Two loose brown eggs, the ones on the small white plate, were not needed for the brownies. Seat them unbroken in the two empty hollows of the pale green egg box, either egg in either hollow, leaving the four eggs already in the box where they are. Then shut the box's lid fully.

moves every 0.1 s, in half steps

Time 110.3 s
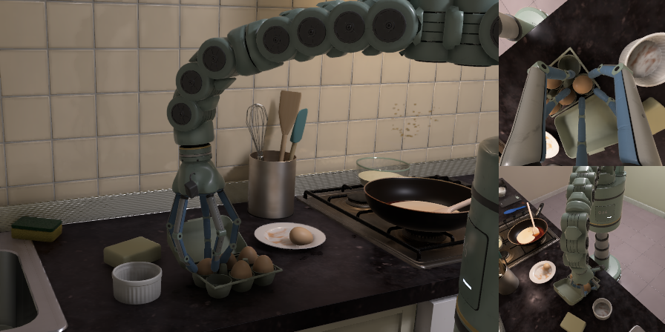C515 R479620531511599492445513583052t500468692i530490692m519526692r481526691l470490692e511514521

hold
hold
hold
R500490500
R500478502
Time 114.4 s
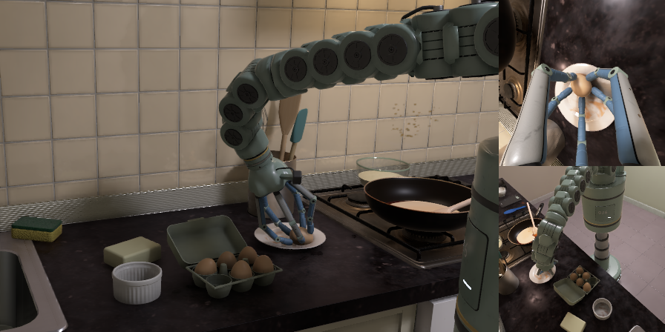C515 R527624584547586519412543521040t500474692i522493692m515521692r484523691l475492692e523528540

Rt500510497i489504496m491488496r509488497l514505496
Rm491489495r508489496
hold
Ri490503496
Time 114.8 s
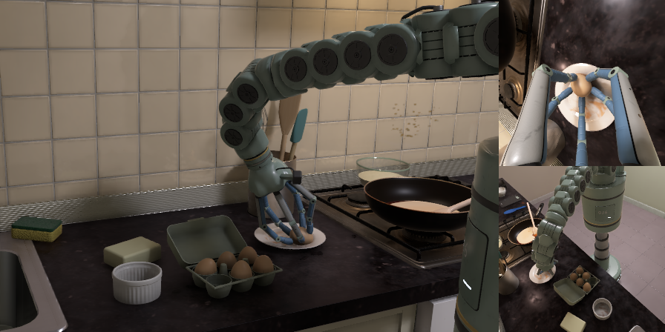C515 R527624584547586519412543521038t500475692i521493691m514520692r484521692l476492692e523528540

hold
hold
hold
hold
R496490499
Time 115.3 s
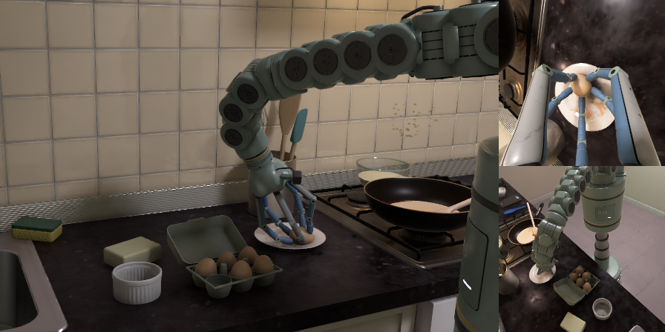C515 R527624584547586519412543521038t500475692i521493691m514520692r484521692l476492692e523528540

R494476497
R489456494500502500500
R483442490502504502500m491490496
R473432478507510509500t500511496i488504496m490489495r508487495l514505495
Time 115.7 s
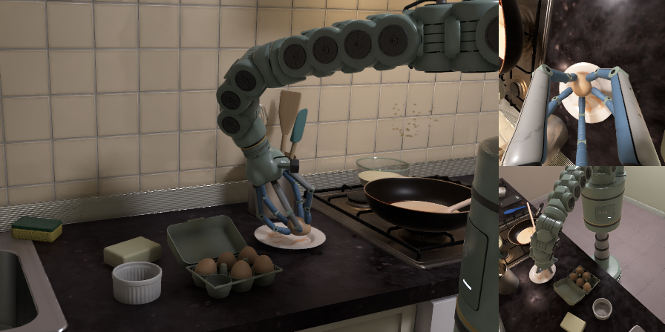C515 R525618583546587519412543522038t500475692i521493691m514520692r484521692l476492692e521520539

R467432463512520516500t500512496i487504495m489487495r509486495l516506495
R464444451515526520500t500513496i485505495m488486494r510484494l517506494
R465458443515528520500m488486494r510484494l517506494
R462468438515528520500m488486494r510484494l517506494
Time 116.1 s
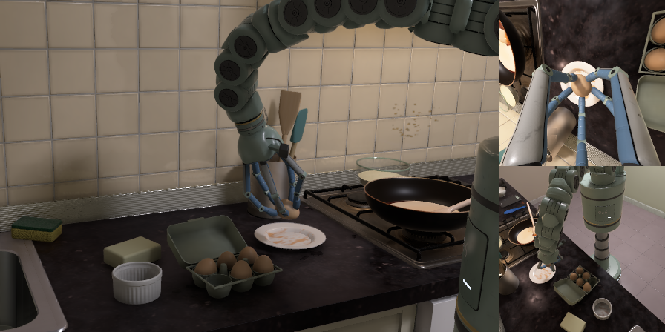C515 R517605573538590522412527540037t500476691i521493691m514520692r484521692l477492691e520501532

R460476436513528522500m488486494r510484494l517507494
R461486432513528522500m488486494r510484494l517507494
R463490432513528524500m488486494r510484494l517507494
R463496428511528524500m488486494r510484494l517507494
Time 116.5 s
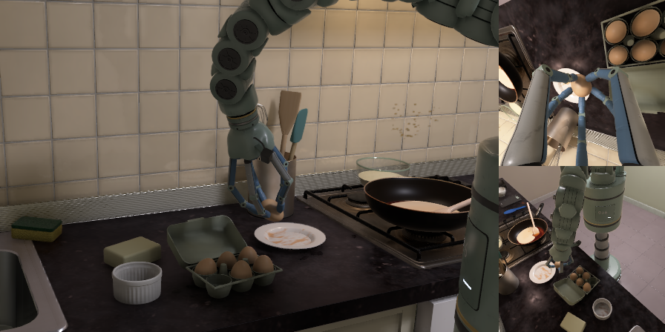C515 R508602560527593525420508559037t500476691i521493691m514520692r484521692l477492691e518491520

R461496432509528523500m488486494r510484494l517507494
R463500430509530523500m488486494r510484494l517507494
R463500430509530523500m488487494r510484494l517507494
R463500430507528525500m488487494r510484494l517507494
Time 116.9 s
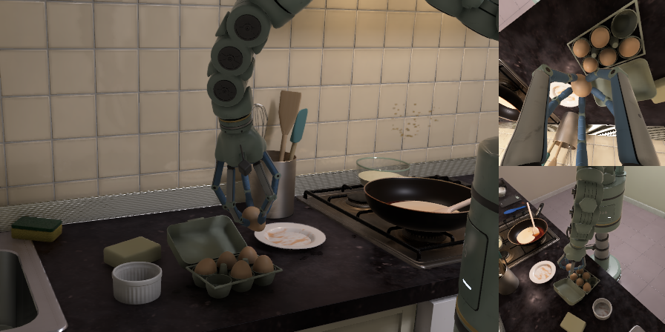C515 R499601545516595528434489575037t500476691i521493691m514520692r484521692l477492691e516487507

R465502433507528525500m488487494r510484494l517507494
R461504432507528525500m488487495r510484494l517507494
R465510431505528523500m488487495r510484494l517507494
R465516433503526523500m488487495r510484494l517507494
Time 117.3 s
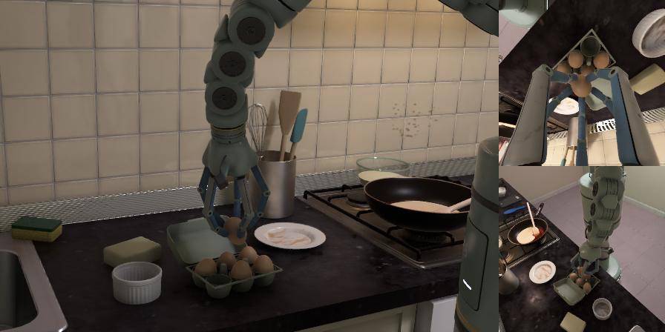C515 R491602531506595531454475585037t500476691i521493691m514520692r484521692l477492691e515486493

R466522439501522520500m487487494r510484494l517507494
R477528461500514512500m487487494r510484494l517507494
R488530482499506506500m487487494r510484494l517507494
R498520498i486505495m487487494r510484494l517507494
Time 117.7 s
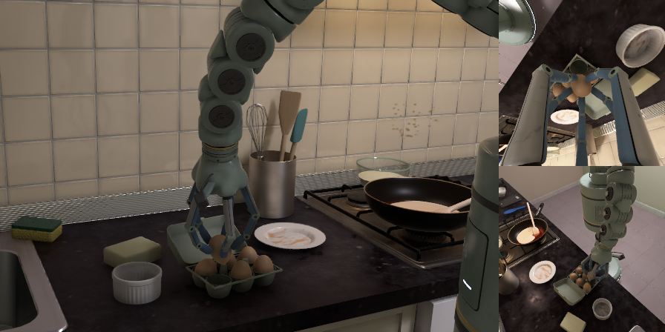C515 R485608522500595532466470589037t500476691i521493691m514520692r484521692l477492691e514490486

Rm487487494r510484494l517507494
R500500500m487487494r510484494l517507494
Rm487487494r510484494l517508494
R500500500m487487494r510484494l517508494
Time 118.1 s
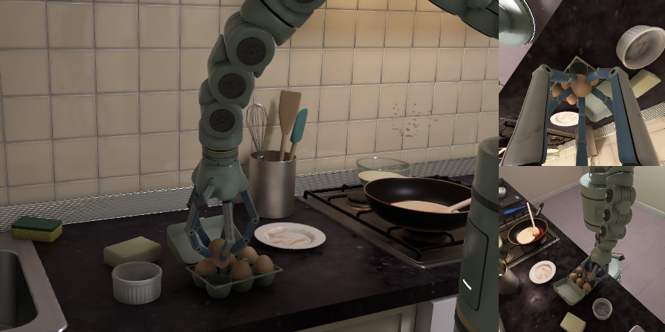C515 R485609522500595531466470589037t500476691i521493691m514520692r484521692l477492691e514491487

R500508500502504502500m487487495r510484494l517508494
R498522500503514506500m487487495r510484494l517508494
R498534498503520506500m487487494r510484494l517508494
R500538498503520506500m487487494r510484494l517508494
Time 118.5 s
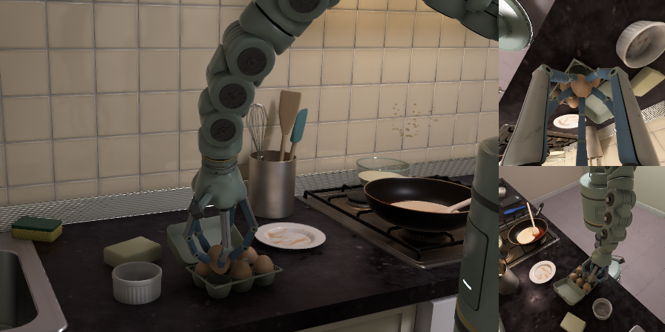C515 R485613522500594533475468591037t500476691i521493691m514520692r484521692l477492691e513495486

R500536500501516506500m487487494r510484494l518508494
R500528500t500512496m487487494r510483494l518508494
R500518500t500506498i493502498m493494497r505492497l509504497
R500508500t500501500i499500500m500500501r500500501l499500500
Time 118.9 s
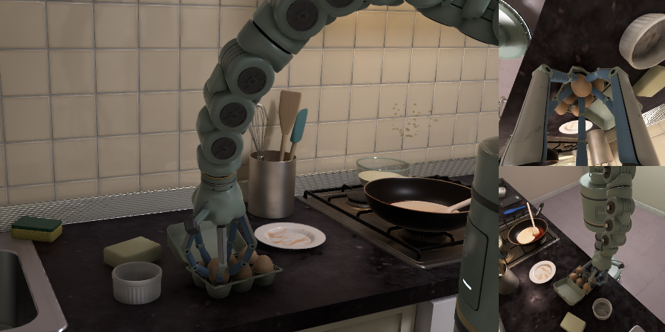C515 R485619522500594534483467593038t500476691i521493691m515520692r484521692l477492692e513501487

Rt500499500i501500500m500501500r499501500
R500498500t500499500i501500500m501501500r499501500l499500500
Rt500498499i502499499m501501499r499501499l499500499
R500498498t500498500i502499500m501502500r499502500l498499500
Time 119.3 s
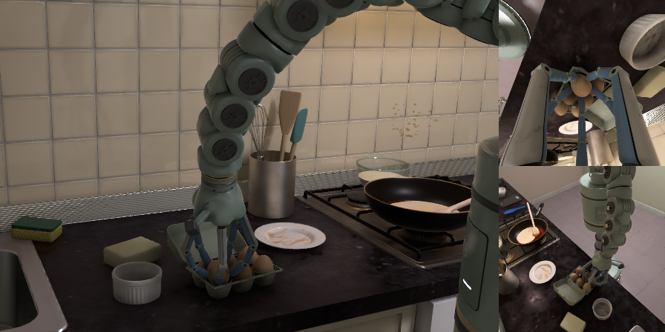C515 R485619522499594533482467593042t500474692i523493692m516522692r483523692l474492692e513501487

R500496498t500494500i508498500m504506500r497505500l494498500
Rt500494500r498503500
R500498498t500496500
hold
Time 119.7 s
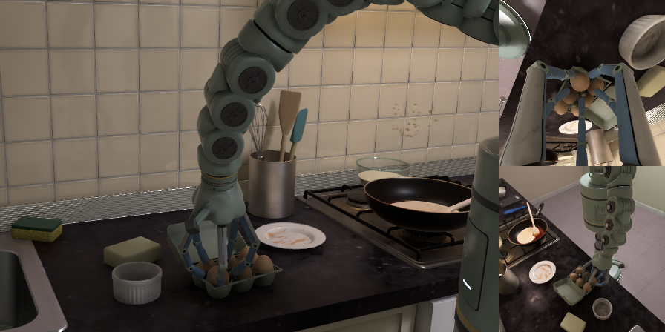C515 R485619522499594534482467593054t500467692i530490691m520527692r481527692l469490692e513500486

Rm500500499
hold
hold
R500490500
R498478500
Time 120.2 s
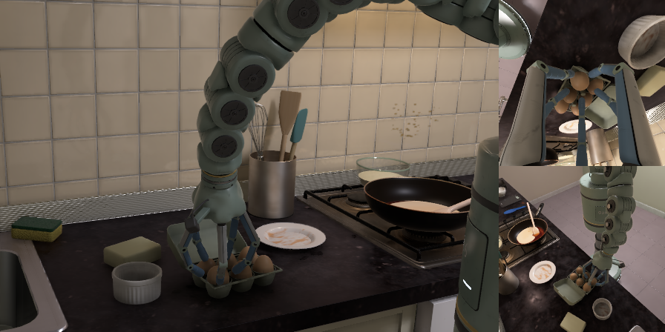C515 R485618521499594534482467593054t500466692i531490691m520527691r481527692l468490692e513500486

R497464510
R494456527498502500500t500498500i503499500m501502500r498502500l497499500
R486454559494508501500t500492500i508497500m505507500r495507500l492497500
R476460586490514501500t500487500i513496500m508511500r492511500l488496500
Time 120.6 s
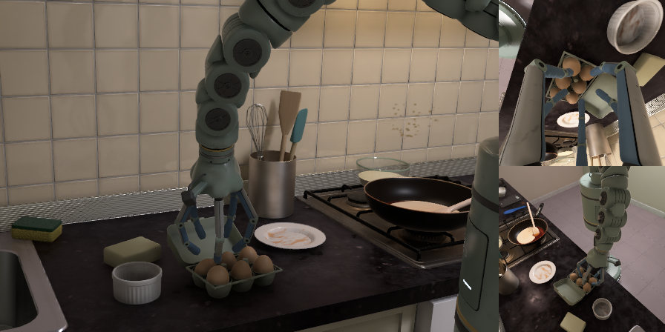C515 R483609527500595532484469594061t500463692i535489691m522530691r478530692l465489692e513493491

R472468603488516500500t500489500i511496500m507509500r493509500l489497500
R471476607488518500500
R476484600488516500500
R480490586490512503500
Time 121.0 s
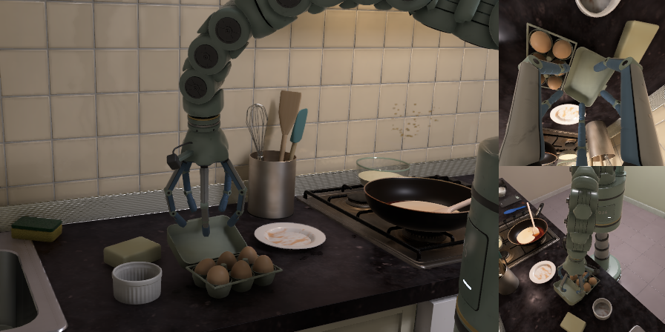C515 R477604550503598521497479598083t500452692i545485691m528539691r472539692l454485692e513495514

R488500561496508501500
R491504537500504502500
R494506513
hold
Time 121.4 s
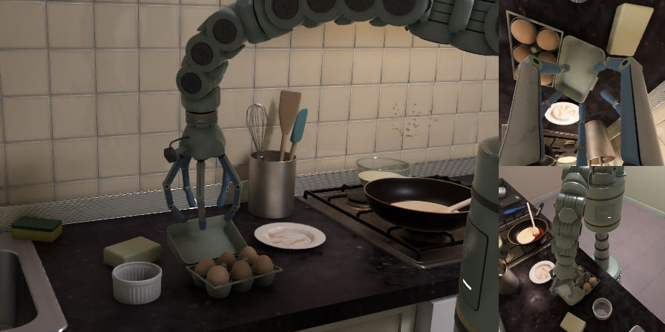C515 R476604557503598519500481598083t500452692i545485691m528539691r472539692l454485692e514500522

R500500500
hold
hold
R500510500
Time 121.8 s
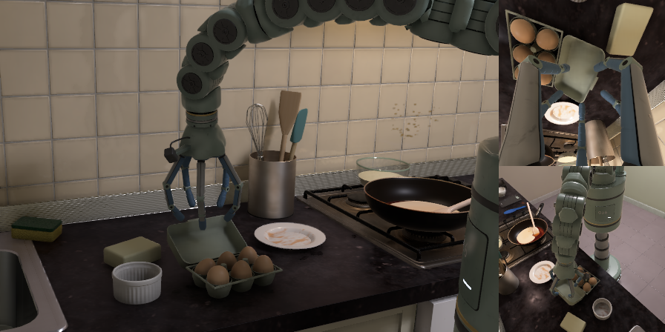C515 R476604557503598519500481598083t500452692i545485691m528539691r472539692l454485692e514500522

R500522500
R500536500
R502542500
R502536500
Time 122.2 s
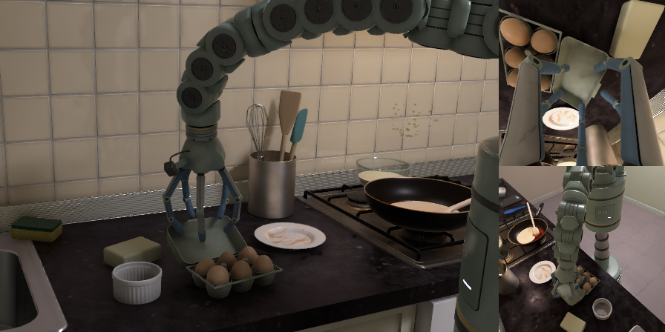C515 R476612557503598520500480598083t500452692i545485691m528539691r472539692l454485692e513505523

R502526500
R502516500
R502510498
R503500496
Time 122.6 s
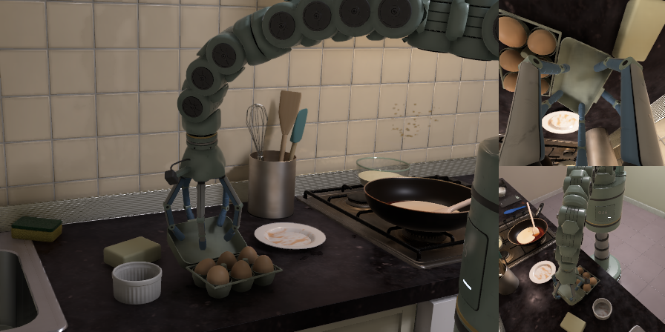C515 R476615557503598519500480598083t500452692i545485691m528539691r472539692l454485692e513508523

R505492495
R505488493
R505486493
R503480490
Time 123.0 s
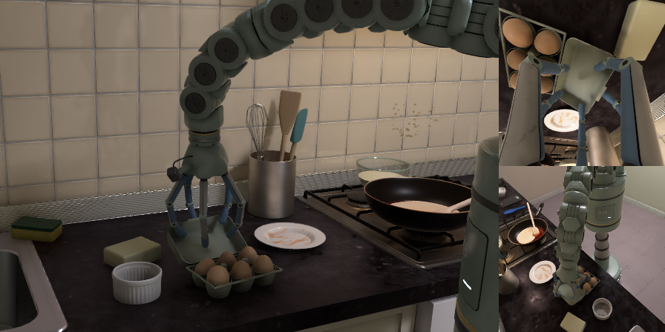C515 R478613555503598520500480598083t500452692i545485691m528539691r472539692l454485692e513505522

R506472489
R513462482
R522456473
R528454461
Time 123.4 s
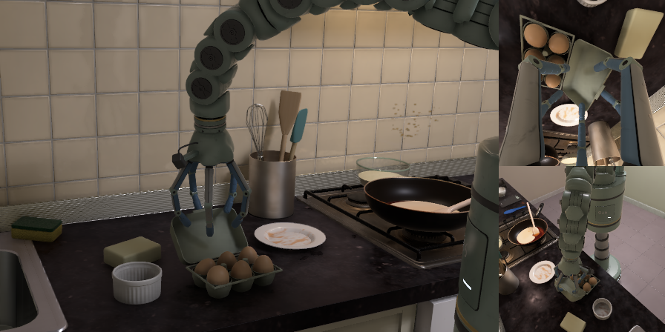C515 R481604551502598520500480598083t500452692i545485691m528539691r472539692l454485692e515495518

R533456452
R538462447
R540472443
R540482441
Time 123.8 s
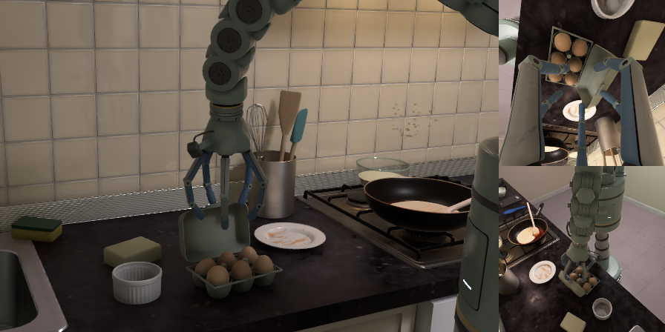C515 R489597539502598520500480598083t500452692i545485691m528539691r472539692l454485692e518482509

R545494440
R542502441
R542514441
R540524443
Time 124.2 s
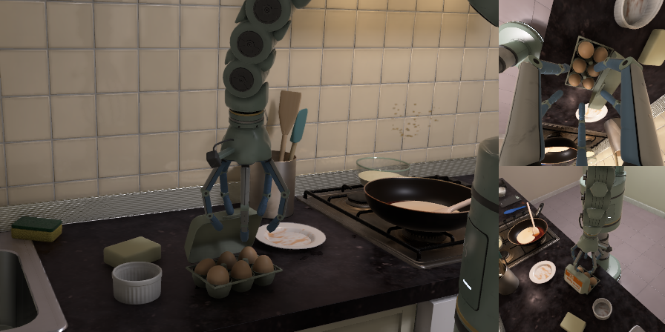C515 R498599527502598520500480598083t500452692i546485691m528539691r472539692l454485692e521478498

R540530445
R535536450
R530538460
R520534470
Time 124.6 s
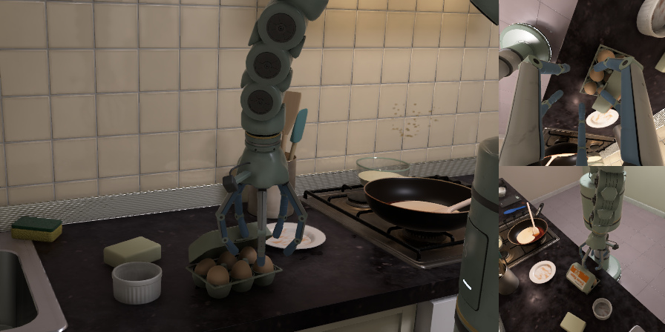C515 R505606517503598520500480598083t500452692i546485691m528539691r472539692l454485692e521481489

R513528480
R510516489
hold
hold
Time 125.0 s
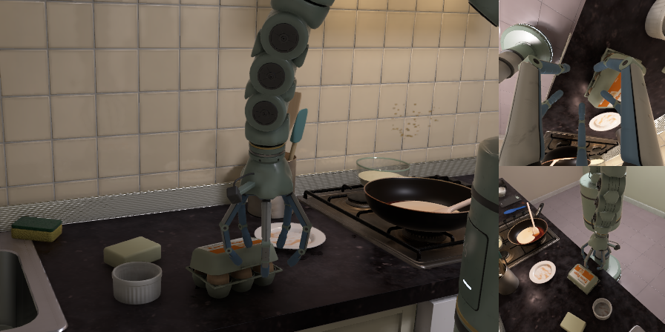C515 R506609515503598520500480598083t500452692i546485691m528539691r472539692l454485692e521483487

hold
R500490500
R500478498
R501462496
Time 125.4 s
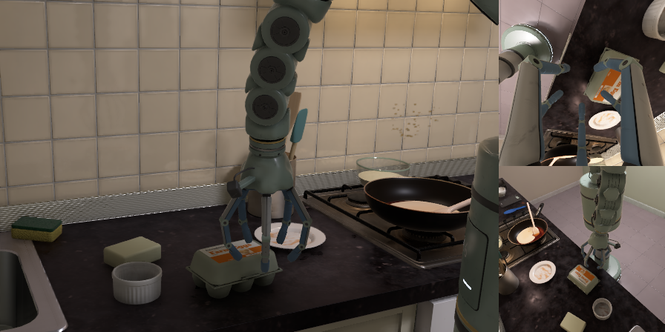C515 R506606515503598520500480598083t500452692i545485691m528539691r472539692l454485692e521481487

R499450494
R499442494
R499442494
R499456496
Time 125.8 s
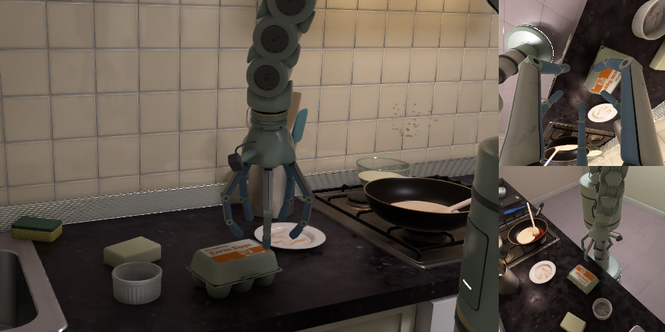C515 R506594514502598520500480598083t500452692i546485691m528539691r472539692l454485692e525472485

R498472498
R498486500
hold
hold
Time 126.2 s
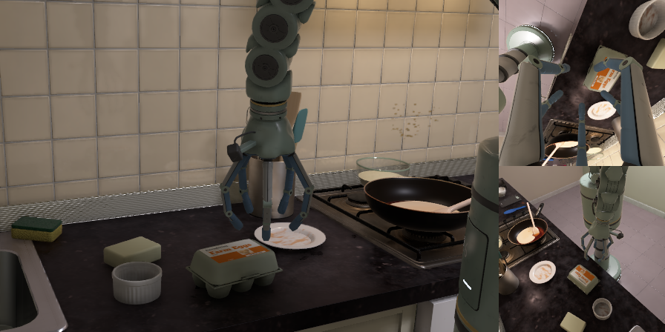C515 R506591513503598520500480598083t500452692i546485691m528539691r472539692l454485692e527469485

hold
hold
hold
hold
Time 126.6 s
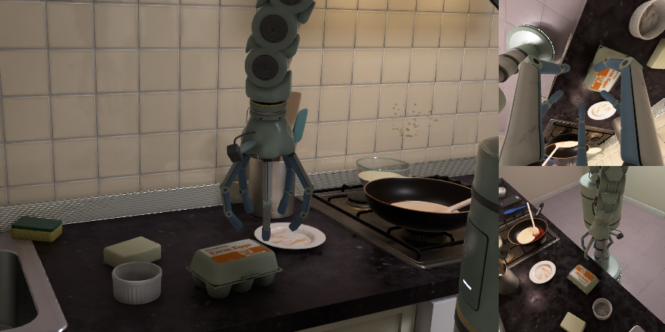C515 R506592514503598520500480598083t500452692i546485691m528539691r472539692l454485692e526469485

hold
hold
hold
hold
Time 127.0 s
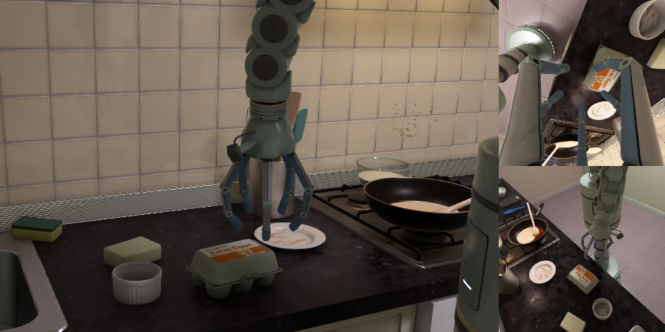C515 R506592514503598520500480598083t500452692i546485691m528539691r472539692l454485692e526469485

done
